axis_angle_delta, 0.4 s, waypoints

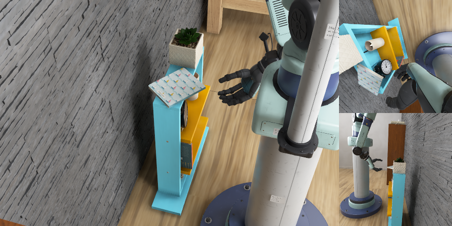R 196 236 550, -53 84 -10, 18 -1 -98, 61, tips 15 9 124, 21 84 125, 4 85 125, -12 85 122, -28 86 110. Camera -894 64 1608, 65 21 -73, 29 -96 -2

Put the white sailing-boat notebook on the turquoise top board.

done
